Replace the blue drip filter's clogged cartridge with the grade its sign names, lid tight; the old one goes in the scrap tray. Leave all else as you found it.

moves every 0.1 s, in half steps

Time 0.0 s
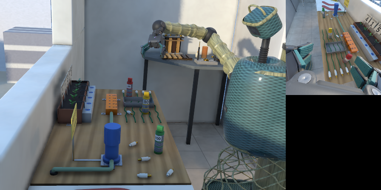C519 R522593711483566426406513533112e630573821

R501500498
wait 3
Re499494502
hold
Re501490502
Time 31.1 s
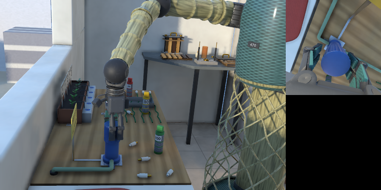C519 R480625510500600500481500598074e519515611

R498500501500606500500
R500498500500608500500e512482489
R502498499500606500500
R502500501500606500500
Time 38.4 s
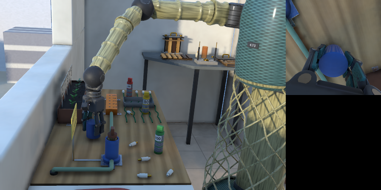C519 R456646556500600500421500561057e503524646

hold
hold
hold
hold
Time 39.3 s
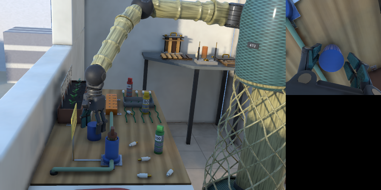C519 R456641556497600496421500561078e502520650

R513412483476502518500
R529424459473502521500
R544442436473502521492e510436501
R554456422473502521500e515444477
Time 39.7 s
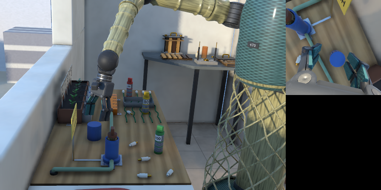C519 R461625548482596478422500562075e503503655

R555462420473502521500e521446458
R554468424473502519500e525448449
R553472428474502517500e522464452
R553474428476502518500e512492468
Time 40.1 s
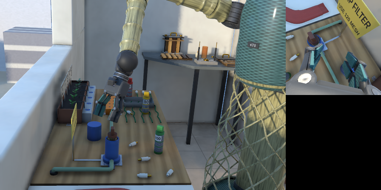C519 R472618531467586460423500564070e508493646

R551476427475502520500e498524485
R545476432475504520500e492542493
R541478439478502517500e490544497
R528482456486502513500e492536498
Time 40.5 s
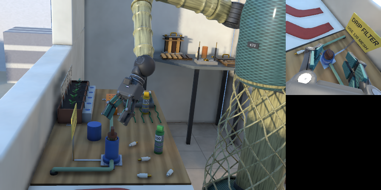C519 R482613516455573448424500565070e507499643

R512492481e496520501
R501498496498500501500e497510503
Re498502506
hold
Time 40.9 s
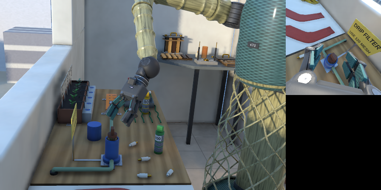C519 R483612514453570446425500566070e507501643

hold
hold
hold
R500502500
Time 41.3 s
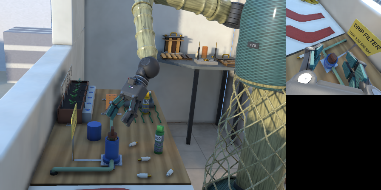C519 R483612514453570446424500565070e507501643

hold
hold
hold
R492516493500500500492
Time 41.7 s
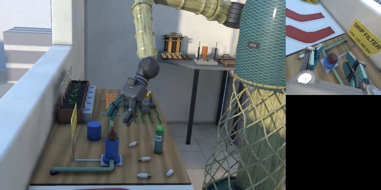C519 R483612514453570446424500566070e507502643

R484532485
R478544481
R478544481
R487540488
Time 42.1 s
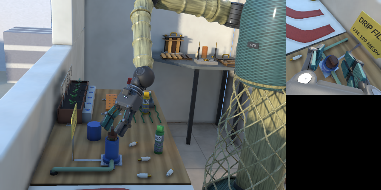C519 R479622510453570446424500565062e507508638

R493526494
R501514498
hold
hold
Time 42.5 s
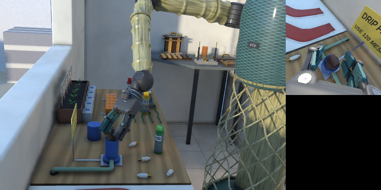C519 R478625510453570446424500566062e508511636

R500498500500500500460
hold
hold
hold
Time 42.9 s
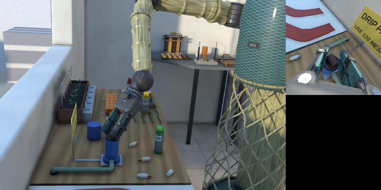C519 R478625510453570446424500566034e508511636

hold
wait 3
R500470500500504500500e500482508
R500436500500508500500e502462507
R500408500500514500500e509436505
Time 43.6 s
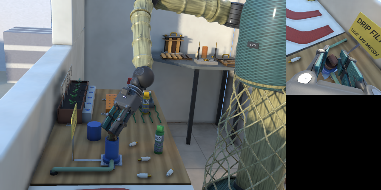C519 R478618509452570447426500568034e508507637

R503400505500518500500e511432505
R504412528500518500500
R506436558500518500500
R508468586500520500500
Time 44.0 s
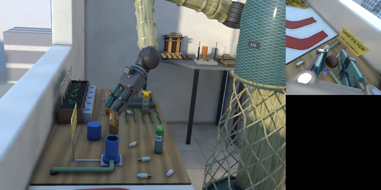C519 R479600516445570454436500577034e509493643

R510492601502520501500e486482567
R510508607502520501500e483496572
R511514610500520500500e485496571
R511516610500520500500e486500569
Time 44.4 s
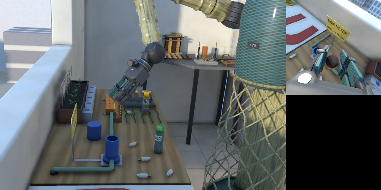C519 R481600538439569462447500585034e506491658

R512516608502520501500e488502567
R512516608502520499500e490504568
R514518608501520498500e492504569
R512518608500520500500e492508569
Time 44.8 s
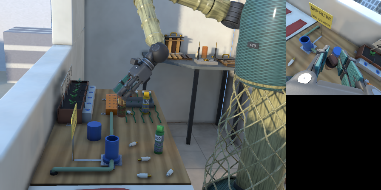C519 R484603561435570471460500592034e503491673

R511518610500520500500e494512569
R513520610502520501500e496512570
R514520608502520501500e497510572
R514518608500520500500e500514569
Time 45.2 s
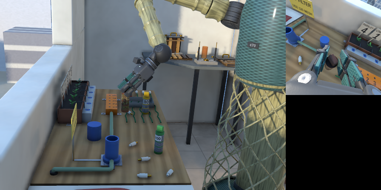C519 R487607584431569480473500596034e503494688

R512516608500520500500e503514576
R512518608502520499500e505518576
R514518608502520499500
R512516608500520500500
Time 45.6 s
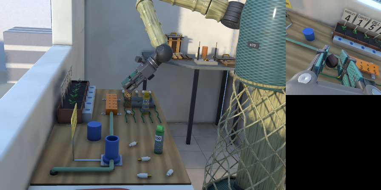C519 R489611607429570490487500599034e504497705

R514518608500520500500e514520581
R514518608502520501500e516526586
R512516608502520501500e521526585
R512516608500520500500e527528591
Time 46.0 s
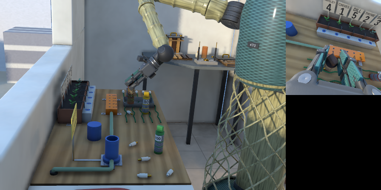C519 R492614631428570501501500600034e508502723

R512516606500520500500e532530591
R514516606502520501500e536532596
R513514604502520501500
R513514596500518500500
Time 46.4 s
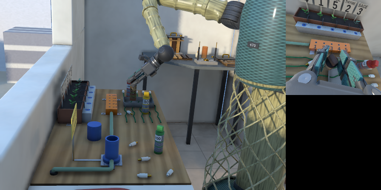C519 R495618654429570511515500599034e516509745

R510512578500514500500
R505506545502508501500
R502502513
hold
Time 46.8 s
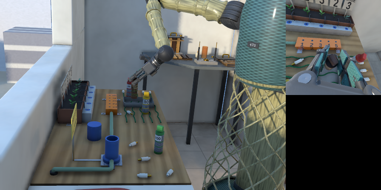C519 R496620665430570515521500598034e522513755

hold
hold
R502498501
hold
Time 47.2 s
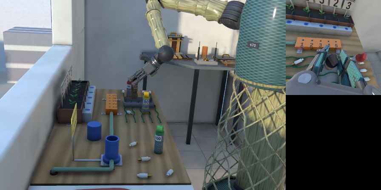C519 R496620665430570516522500598034e522513755

R500496500
hold
R502498501
hold
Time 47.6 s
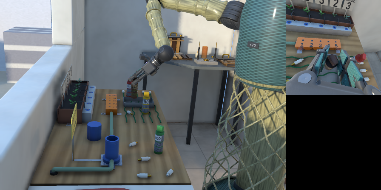C519 R496619665430570516522500598034e522513756

hold
R501520498e491504489
R502542499e481510473
R502546501e480510469
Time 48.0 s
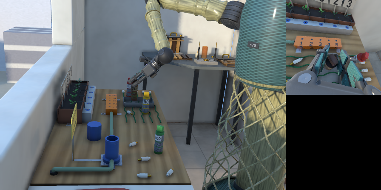C519 R496624665430570516522500598034e520514752

R500536500498500499536
R502518499
R502504499500500500500
hold
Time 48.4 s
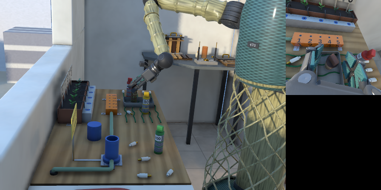C519 R496629665430570515522500598071e518515749

hold
hold
hold
hold
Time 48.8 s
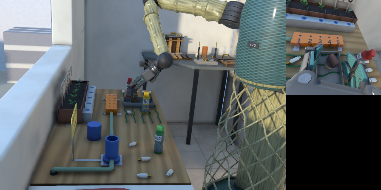C519 R496629665430570516522500598070e518515749

hold
R501500498
R501500498
hold
hold
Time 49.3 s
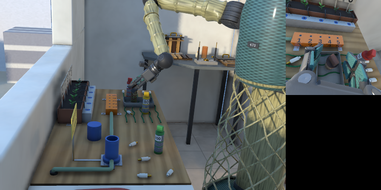C519 R496629665430570516522500598070e518515749

R501474498500508500500
R501448502500518500505
R504440516500526500500
R505446531502532501500e515498525
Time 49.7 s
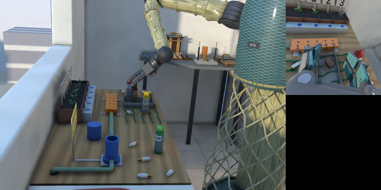C519 R497619667433570525535500594075e519512751

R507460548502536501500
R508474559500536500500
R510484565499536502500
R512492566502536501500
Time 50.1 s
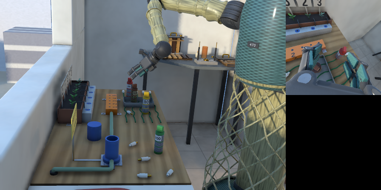C519 R499614680442570541558501581075e525515760

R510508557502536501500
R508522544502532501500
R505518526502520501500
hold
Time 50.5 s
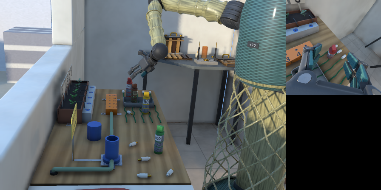C519 R500617688450570552572500569075e527518763

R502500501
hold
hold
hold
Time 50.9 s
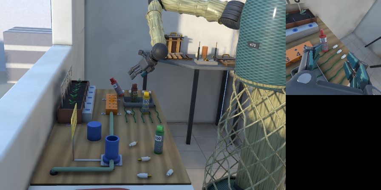C519 R500617688450569552572500569075e527518762

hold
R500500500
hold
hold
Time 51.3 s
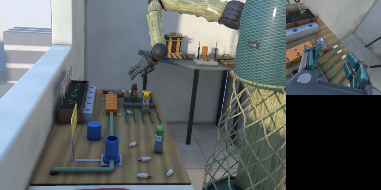C519 R500617688450569552572500569075e527518762

hold
R501498498
hold
hold
R485506502495496494500
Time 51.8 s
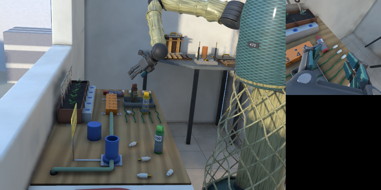C519 R500617688450570552572500569075e527517762

R469512507489490488500
R464514510484486483500
R469512507481482480500
R470512504480480477500
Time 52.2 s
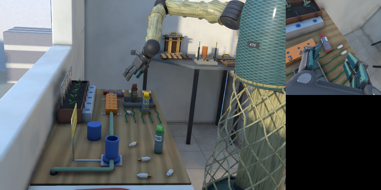C519 R492620690456582537564499577075e538525775

R472512504480480477487
R472510504482480478500
R471510506482480476500
R471512506485480475500
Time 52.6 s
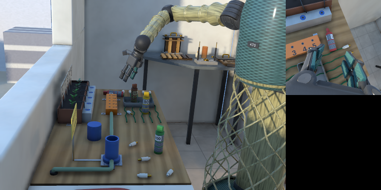C519 R486623691469593520552499585062e550536785

R469512505485482475500
R472510504485482475500
R473510507487480473500
R472510509490480472500
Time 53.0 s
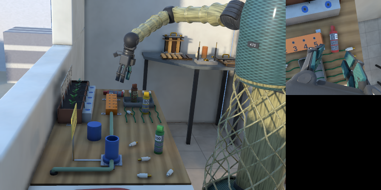C519 R480626693486599506539499592062e552538786

R471510506490482472500
R471512506490482472500
R471510506490482472500
R472510509492482471500
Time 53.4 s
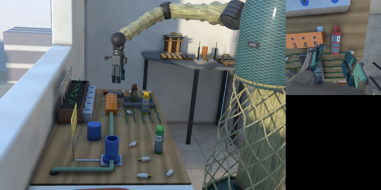C519 R473628694508600498527500596062e545532781

R472510509494482471500
R473510507496482472500
R473508507496480470500
R473508507496480470500
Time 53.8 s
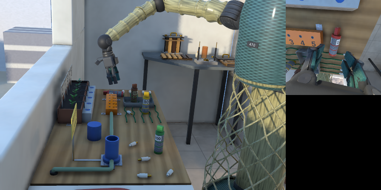C519 R467631696531595496512500599062e532519769

R474508505498482472500
R485504502499490483500
hold
hold
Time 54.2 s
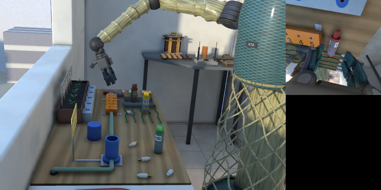C519 R464632697541591497506500600062e524515758

R506496495
R504502495
R506522493502498501500
R511544491500496500500
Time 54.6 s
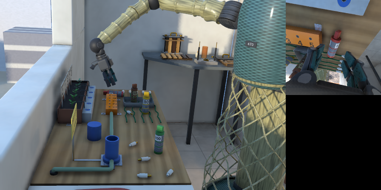C519 R464635696541591498505500600062e523515757

R509560492500496500500e475518465
R506566495e475526465
R503556497
R502538499
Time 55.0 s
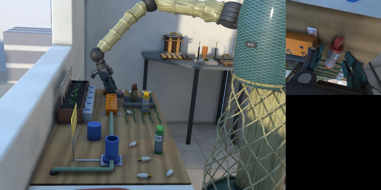C519 R465648695541591499504500600062e519518750

R502518499
hold
hold
R500500500500500500460
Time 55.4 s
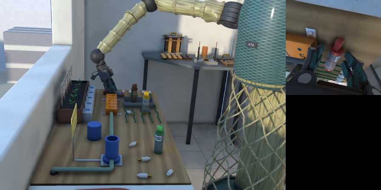C519 R465649695541591498504500600062e518518749

hold
hold
hold
hold
